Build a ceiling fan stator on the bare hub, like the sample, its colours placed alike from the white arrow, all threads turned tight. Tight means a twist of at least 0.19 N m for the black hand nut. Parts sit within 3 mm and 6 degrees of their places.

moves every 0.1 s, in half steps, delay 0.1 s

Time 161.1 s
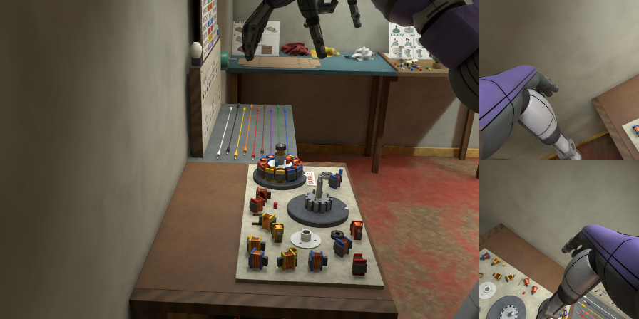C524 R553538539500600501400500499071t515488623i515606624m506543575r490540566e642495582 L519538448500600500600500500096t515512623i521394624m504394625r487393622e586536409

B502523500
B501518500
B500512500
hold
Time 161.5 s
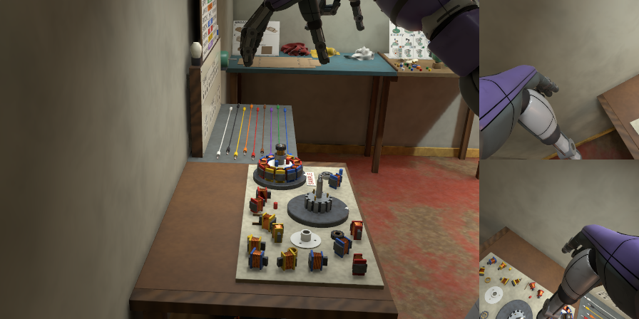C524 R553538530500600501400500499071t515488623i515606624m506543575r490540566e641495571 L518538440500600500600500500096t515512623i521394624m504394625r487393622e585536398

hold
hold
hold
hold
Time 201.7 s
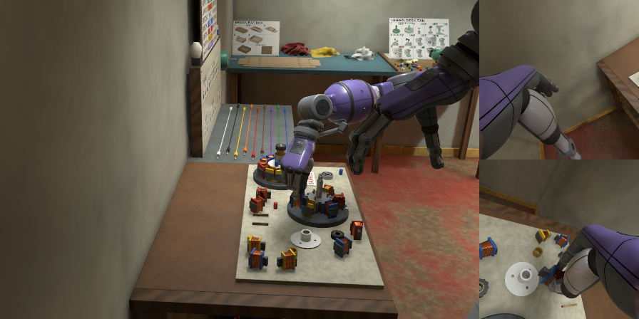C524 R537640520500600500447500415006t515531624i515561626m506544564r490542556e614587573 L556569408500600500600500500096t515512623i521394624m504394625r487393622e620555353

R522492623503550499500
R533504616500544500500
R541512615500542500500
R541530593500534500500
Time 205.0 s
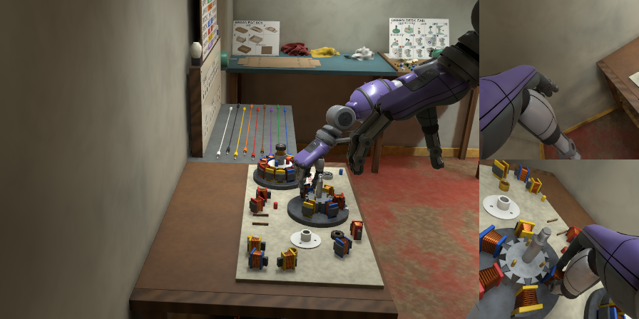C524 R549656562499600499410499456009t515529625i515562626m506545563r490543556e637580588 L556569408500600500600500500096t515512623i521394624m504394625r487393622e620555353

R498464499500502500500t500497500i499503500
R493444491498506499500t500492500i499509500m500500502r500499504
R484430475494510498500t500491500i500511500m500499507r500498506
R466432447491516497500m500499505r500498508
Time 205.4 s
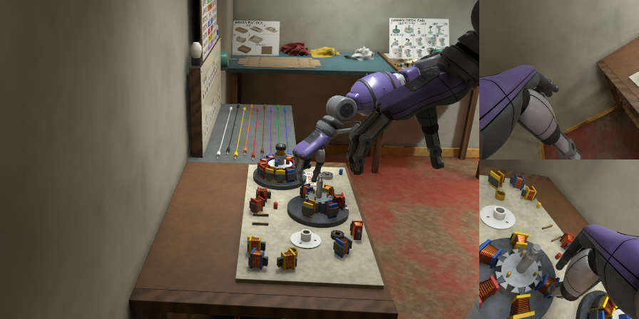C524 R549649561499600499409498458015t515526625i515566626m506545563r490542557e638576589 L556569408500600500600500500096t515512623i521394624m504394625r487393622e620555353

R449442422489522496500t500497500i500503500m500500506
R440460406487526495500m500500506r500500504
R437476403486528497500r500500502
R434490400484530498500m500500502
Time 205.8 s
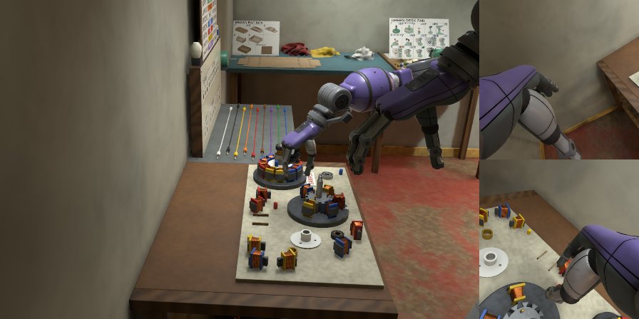C524 R537636543501599489403498475025t515519625i515574626m506544572r490540565e630580585 L556569408500600500600500500096t515512623i521394624m504394625r487393622e620555353

R436498400484530498500m500500501
R438510401485530501500
R438520401485530501500
R441534404487528502500
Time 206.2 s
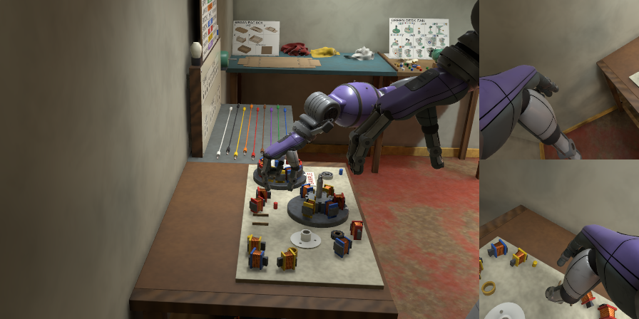C524 R523636521498597477400498498024t515519625i515574626m506543574r490540566e616590571 L556569408500600500600500500096t515512623i521394624m504394625r487393622e620555353

R443544409486528503500
R456556429488522504500e470534425
R470562449492516504500e481528440
R484556473497512503500
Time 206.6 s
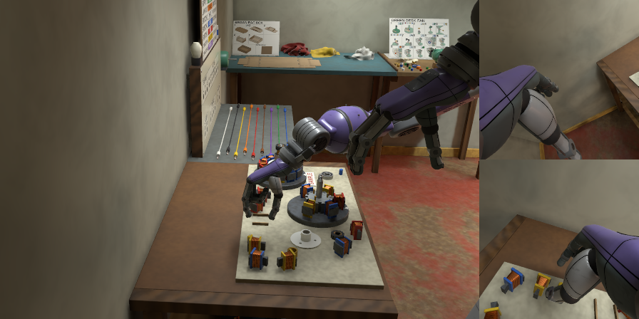C524 R512646503492595468401497516024t515519625i515574626m506543574r490540566e607599553 L556569408500600500600500500096t515512623i521394624m504394625r487393622e620555353

R496546488497506501500
R499524497
R500508500
hold
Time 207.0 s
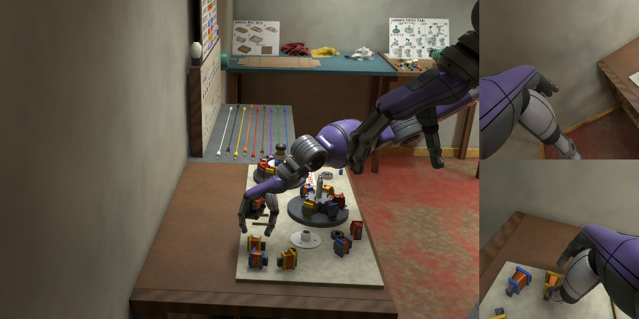C524 R510653500490594467402497520024t515519625i515574626m506543574r490540566e606603547 L556569408500600500600500500096t515512623i521394624m504394625r487393622e620555353

hold
hold
hold
R499514502500502500500t500506500i500492500
R499526504
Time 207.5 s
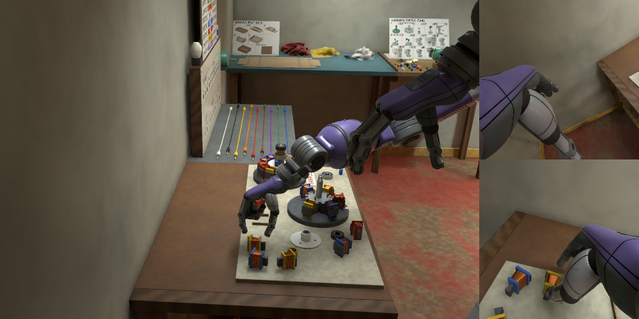C524 R510654500490594467402497520024t515519625i515574626m506543574r490540566e606603547 L556569408500600500600500500096t515512623i521394624m504394625r487393622e620555353

R499522502t500506500i500492499
R500510500t500505500i501492500
Rt500505500i501493500
Rt500502499i500498499
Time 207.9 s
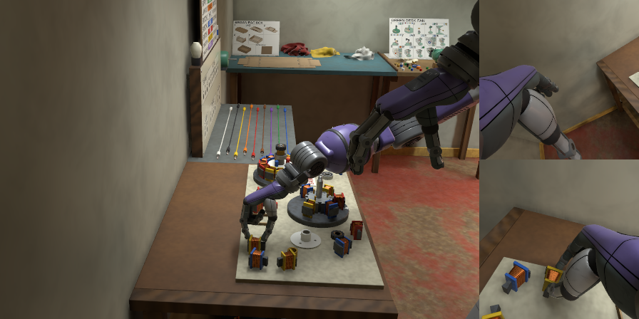C524 R510658501490594467402497521014t515525625i515566626m507543574r490540566e606604545 L556569408500600500600500500096t515512623i521394624m504394625r487393622e620555353

Rt501507498i501493497m500500499r500500499
Rt501512497i502488496m500500497r500500497
Rt501515496i502486495
Ri502486496m500500497r500500497
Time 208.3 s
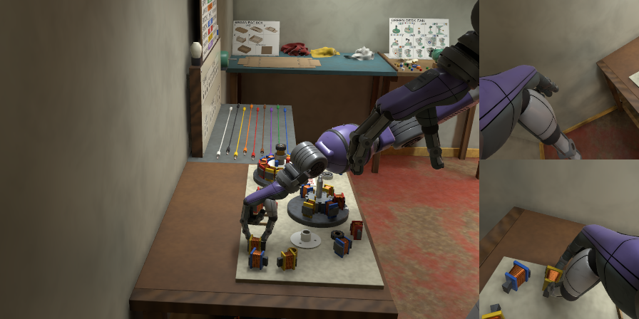C524 R510658501490594467402497521012t515527624i516564625m507544572r490540564e606604545 L556569408500600500600500500096t515512623i521394624m504394625r487393622e620555353

Rt501515496i502486496m500500497r500500497
Rm500500497
Rm500500497r500500497
hold
R498498499m500500497r500501497
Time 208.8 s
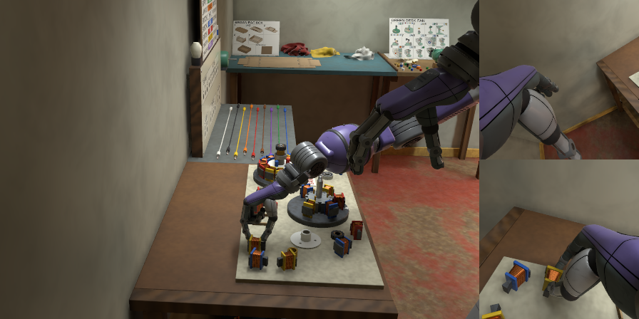C524 R510658501490594467402497521011t515527624i516564625m507544568r490540560e606604545 L556569408500600500600500500096t515512623i521394624m504394625r487393622e620555353

R500484500500502500500
R500468506499506502500m500500497r500501498
R505454527500514500500
R513446552501524498500
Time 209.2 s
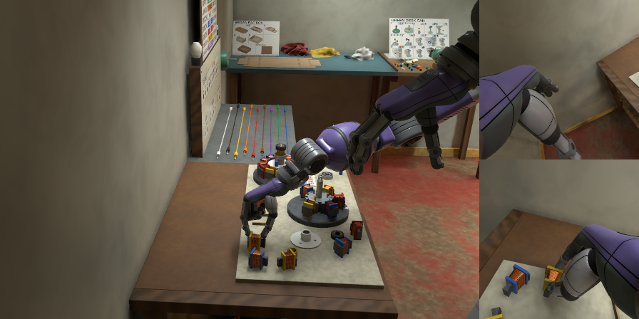C524 R510656501489594467403497522011t515527624i516564625m507544565r490541557e606603546 L556569408500600500600500500096t515512623i521394624m504394625r487393622e620555353

R522444576500538500500m500501499r500502499
R531450592500548500500e533496550
R540458595501552498500e535496549
R547464594499554497500e537498539
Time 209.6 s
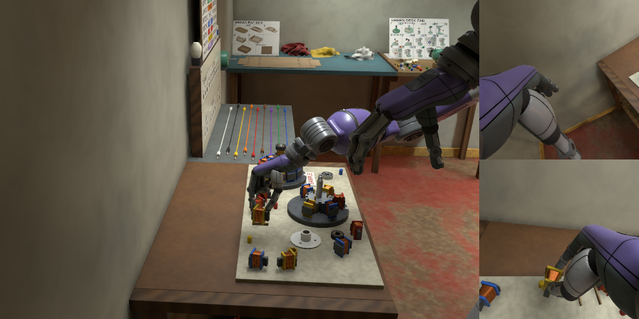C524 R515643517480594471412496548012t515527624i516564625m507545563r490543556e612603556 L556569408500600500600500500096t515512623i521394624m504394625r487393622e620555353

R554470592499558497500e537500533
R559474589501560498500e534502529
R564482581501556498500e534504525
R570484578501556498500e534504523
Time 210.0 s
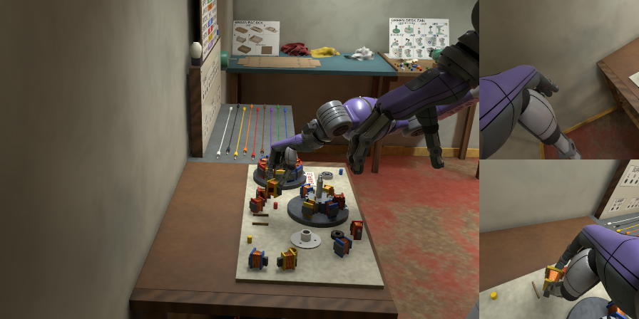C524 R526636537471594481440498580012t515527624i516564625m507545563r490543556e620603564 L556569408500600500600500500096t515512623i521394624m504394625r487393622e620555353

R578488577501558498500e537502522
R588498574499558497500e543504522
R594506568499556497500e551504523
R595520560501550498500
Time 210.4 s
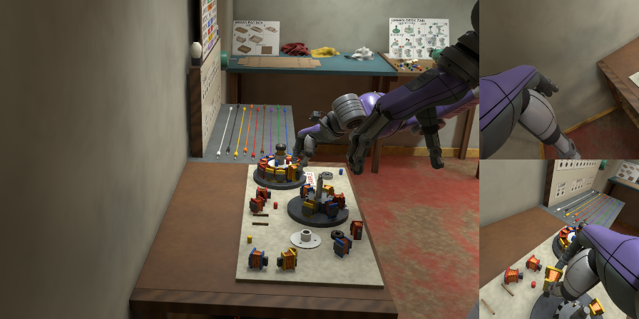C524 R542633554465594493478499597012t515527624i516564625m507545563r490543556e629603569 L556569408500600500600500500096t515512623i521394624m504394625r487393622e620555353

R570542540501536498500
R547560523501524498500
R522560510501512498500
R506544502
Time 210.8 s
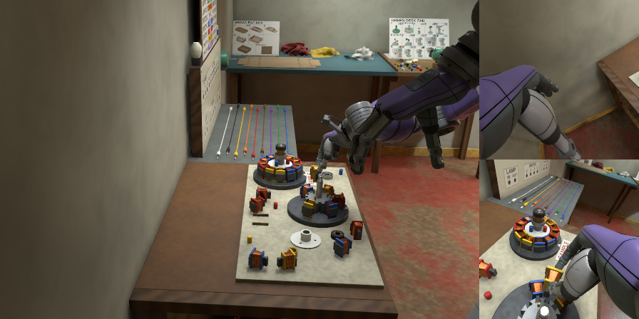C524 R558641563465594503506499600012t515527624i516564625m507545563r490543556e639606571 L556569408500600500600500500096t515512623i521394624m504394625r487393622e620555353

R503524499
hold
R500500500
hold
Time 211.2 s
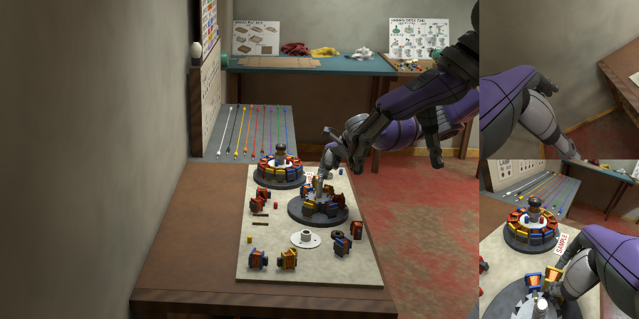C524 R559647564466594504507499600012t515527624i516564625m507545563r490543556e641608570 L556569408500600500600500500096t515512623i521394624m504394625r487393622e620555353

Rt503514496
R500500500499502502500
R500502500
R500506500501502503500
R500510500
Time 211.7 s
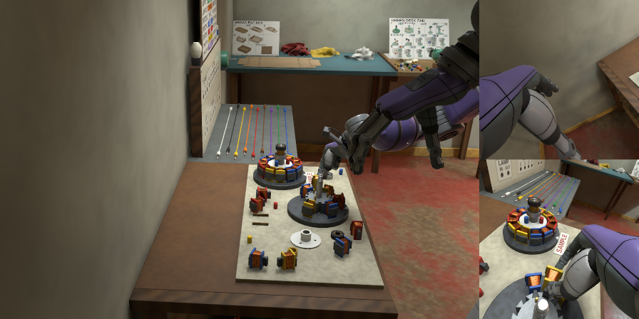C524 R558647564465594504508499600012t516527624i516564626m507545563r490543556e641608569 L556569408500600500600500500096t515512623i521394624m504394625r487393622e620555353

R500512500
R500510500
R500512500t500514496i502485495
R500512500
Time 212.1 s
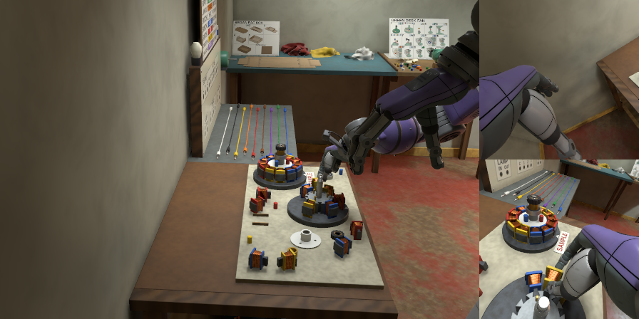C524 R558650564464593504509499600012t516527624i516564626m507545563r490543556e641609569 L556569408500600500600500500096t515512623i521394624m504394625r487393622e620555353

R500512500
R500510500
R500510500
R500510500
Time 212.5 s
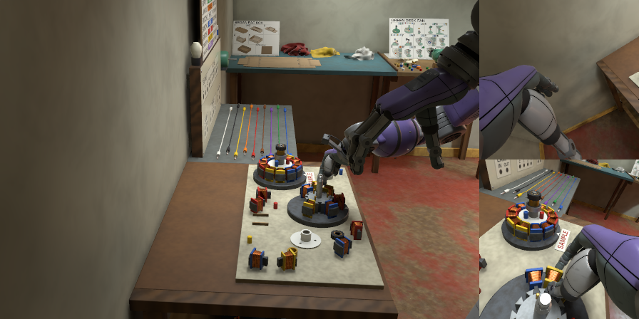C524 R558652564464593504509499600012t515527624i515564625m507545563r490543556e642609568 L556569408500600500600500500096t515512623i521394624m504394625r487393622e620555353

hold
hold
Rt502513497i502486496
R500502500t501506499i501493498
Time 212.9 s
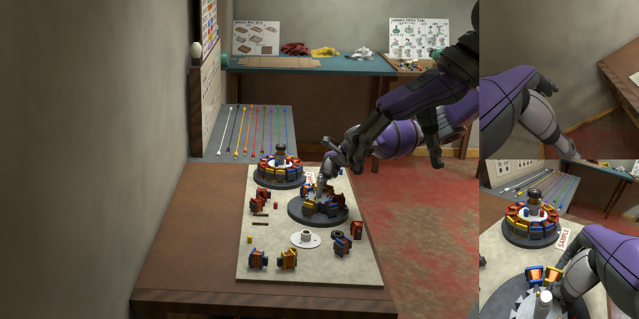C524 R558653564464593504509499600012t515527624i515564625m507545563r490543556e642610568 L556569408500600500600500500096t515512623i521394624m504394625r487393622e620555353

Rt500499500i500501500e498496506
hold
Rt500498500i500501500
Rt500497500i500501500
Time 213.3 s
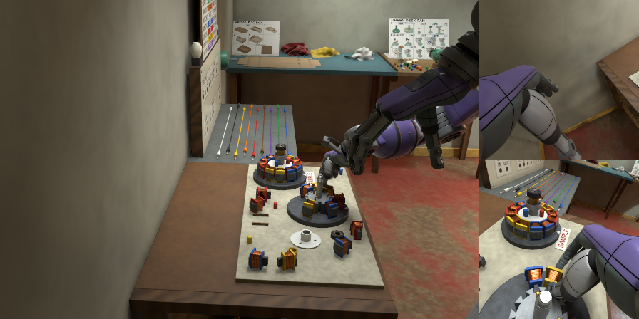C524 R558654564464593504509499600014t516526624i515566626m507545563r490543556e641609568 L556569408500600500600500500096t515512623i521394624m504394625r487393622e620555353

Rt500496500i500503500
R500502500t499493500i500506499m500499504r500498504
Rt499493501i500505500m500500506r500499505
Rt499493501m500500506r500499505
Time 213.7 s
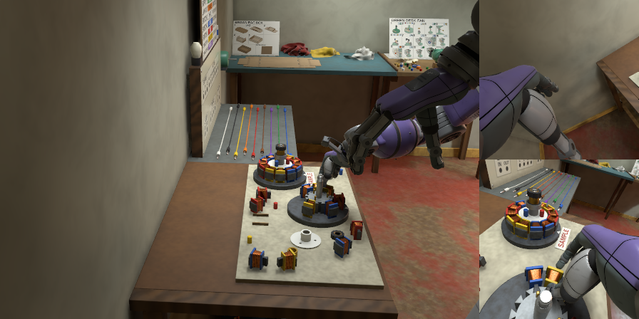C524 R558654564464593504509499600017t516525624i515568626m507545563r490543556e641609568 L556569408500600500600500500096t515512623i521394624m504394625r487393622e620555353

Rm499500506r500499505
Rm499499505r500499505
R499500497t499496500m500500502r500499504
R499490497m500500502
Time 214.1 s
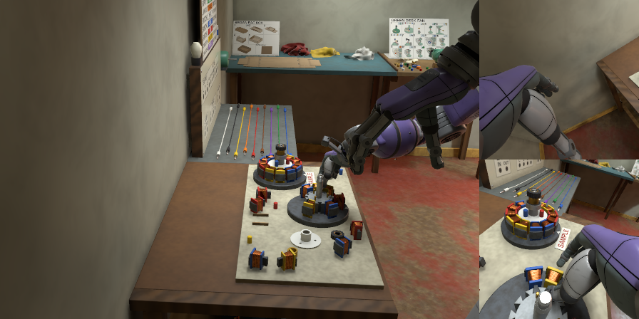C524 R558654564464593504509499600023t516520624i515572626m506544571r490541563e641609568 L556569408500600500600500500096t515512623i521394624m504394625r487393622e620555353

R498476499
R482466508499494497500t500501500
R457462519498484493500t500504500m500500501
R428468523498472487500
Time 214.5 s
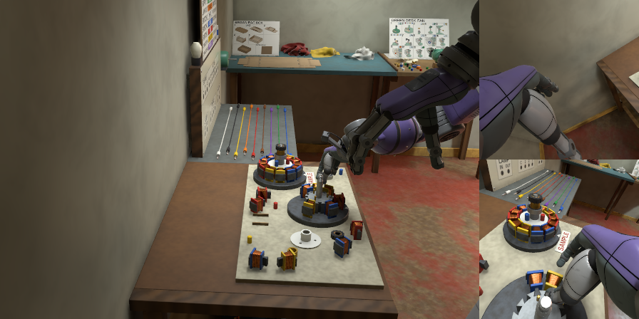C524 R558650564464593504508499600026t515517624i515572626m506544574r490541565e640608569 L556569408500600500600500500096t515512623i521394624m504394625r487393622e620555353

R400476519500460481500
R391488501504454478500e415470482
R389498483504452478500e409472469
R396506465506452479500e413478454
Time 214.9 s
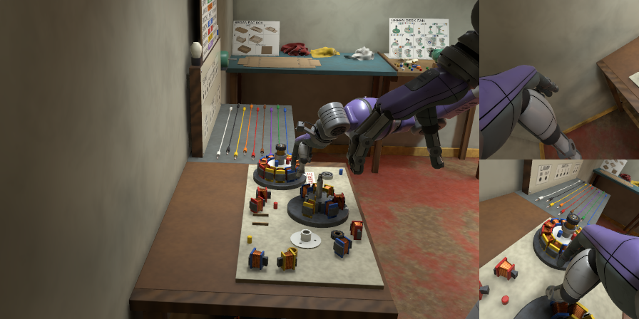C524 R538644567478598496480499598022t515521624i515572626m506543574r490541565e625602568 L556569408500600500600500500096t515512623i521394624m504394625r487393622e620555353

R405516446509454480500e415482442
R419520437510458484500e427484437
R440530436507466488500
R461530450505476493500
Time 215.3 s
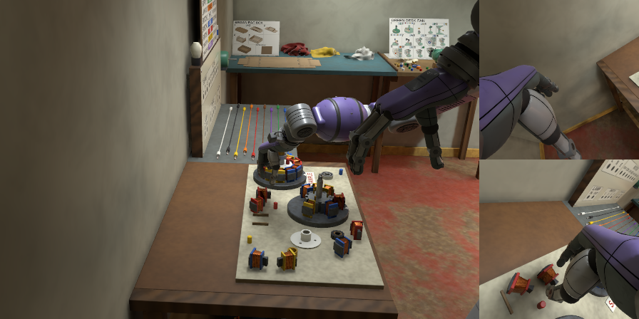C524 R518648557495600497449500586022t515521624i515572626m506543574r490541565e607598556 L556569408500600500600500500096t515512623i521394624m504394625r487393622e620555353

R481532470503486497500
R492524487503492499500
hold
R500504500
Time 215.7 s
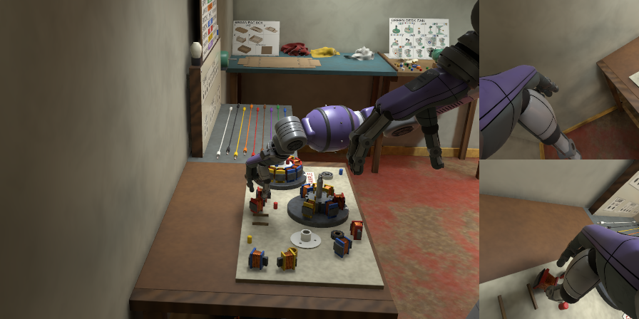C524 R513653550500600500438500579022t515521624i515572626m506543574r490541565e602597549 L556569408500600500600500500096t515512623i521394624m504394625r487393622e620555353

hold
hold
R501500498
R501502498t500503500i500496500
R500514500500502500500t500504500i500494500
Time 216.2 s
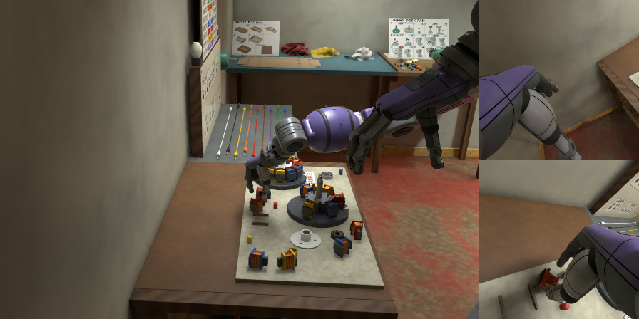C524 R513654550500600500438500578022t515521624i515572626m506543574r490541565e602598549 L556569408500600500600500500096t515512623i521394624m504394625r487393622e620555353

R500524500t500504500i500494500
R500528500t500504500i500494500
R500524500t500504500i500494500
R500516500t500504500i500494500
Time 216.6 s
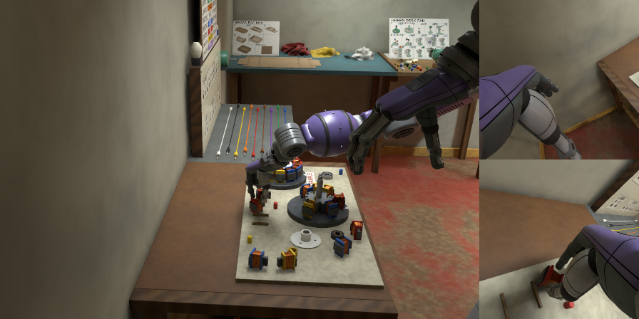C524 R513658550500600500439500579014t515525624i515566626m506544574r490541565e602598547 L556569408500600500600500500096t515512623i521394624m504394625r487393622e620555353

R500506500t500504500i501493500
Rt500504500i501493500
Rt500501500i500496499
Rt500506498i501492497m500500499
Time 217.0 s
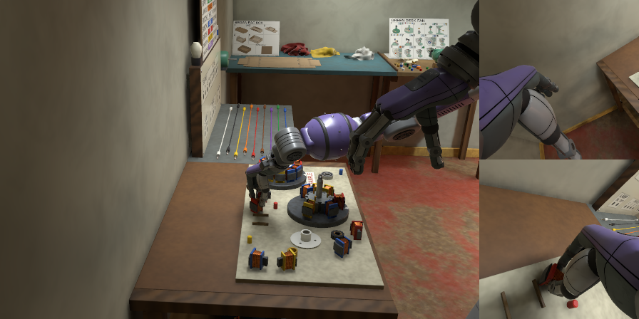C524 R513660550500600500439500579008t515529625i516561627m506544574r490541565e602599546 L556569408500600500600500500096t515512623i521394624m504394625r487393622e620555353

Rt501512496i502487495m500500497r500500497
Rt501516495i502485494
Ri502486495m500500497r500500497
Ri502485495m500500497r500500497
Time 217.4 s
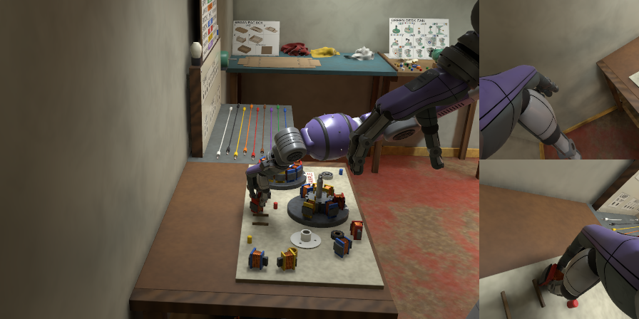C524 R513660550500600500439500579007t515529624i516559626m506544572r490541563e602599546 L556569408500600500600500500096t515512623i521394624m504394625r487393622e620555353

Rm500500497
R500496500m500500497r500500497
R502484501500502500500
R508470501500508500500t502515496m500500497r500501497
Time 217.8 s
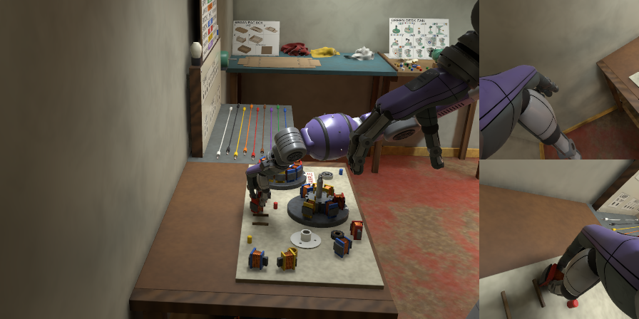C524 R513660550500600500439500579007t515529624i516559626m506544569r490541560e602599546 L556569408500600500600500500096t515512623i521394624m504394625r487393622e620555353

R529460502500522500500
R550458503501538498500
R561464503499548497500m500500497r500501498
R565466502499554497500e514506509
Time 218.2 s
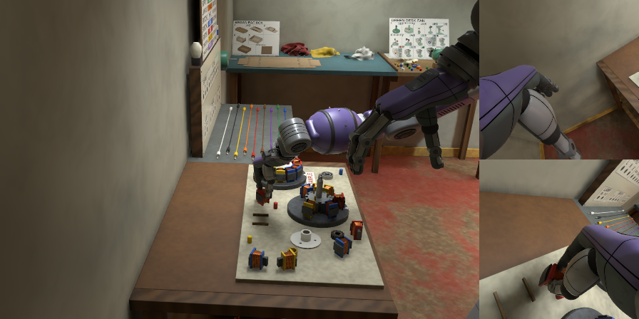C524 R519652550500600500452500588007t515529624i516559626m506544566r490542557e604600549 L556569408500600500600500500096t515512623i521394624m504394625r487393622e620555353

R569470504499554497500
R569476504499554497500
R569490504499548497500
R563502502499540497500e515498524
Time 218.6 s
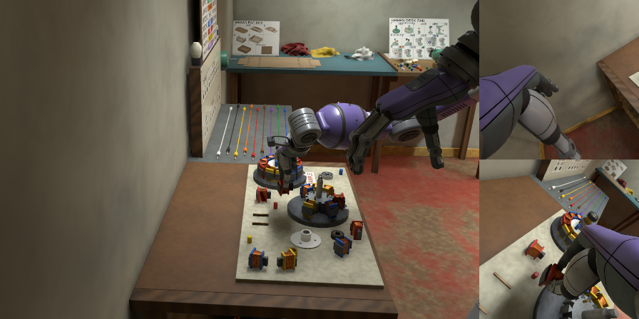C524 R531646551499600499484501599007t515529624i516559626m507544564r490543556e608602551 L556569408500600500600500500096t515512623i521394624m504394625r487393622e620555353

R540518502499524497500e506488525
R514526503
R502520501
R500506500501500498500
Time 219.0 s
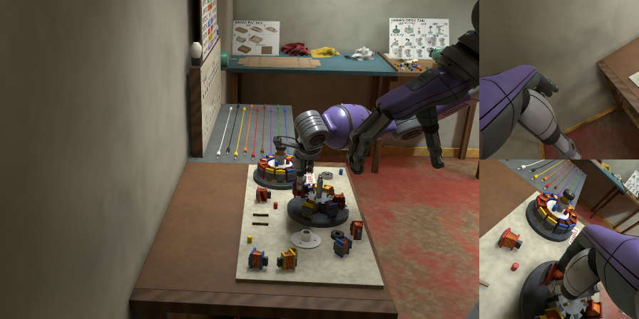C524 R542649551499600498508502600007t515529624i516559626m507544563r490543556e610602554 L556569408500600500600500500096t515512623i521394624m504394625r487393622e620555353

R500500500
hold
hold
R500500500500498500500
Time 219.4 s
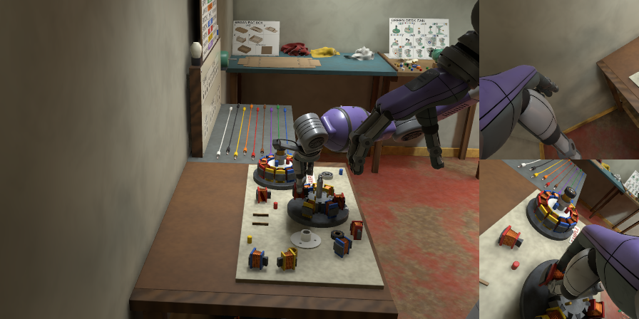C524 R542649551500600498508502600007t515529624i516559626m507544563r490543556e610602554 L556569408500600500600500500096t515512623i521394624m504394625r487393622e620555353

R502502501499498502500
R502508501
R500510500
R501512498
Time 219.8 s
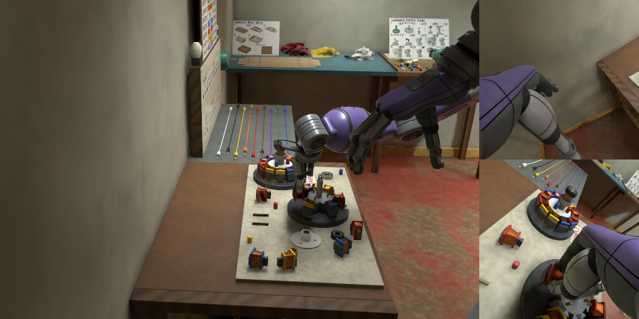C524 R542651551499600498507502600007t515529624i516559626m507544563r490543556e611602554 L556569408500600500600500500096t515512623i521394624m504394625r487393622e620555353

R500512500
R500512500
R500510500
R502512501
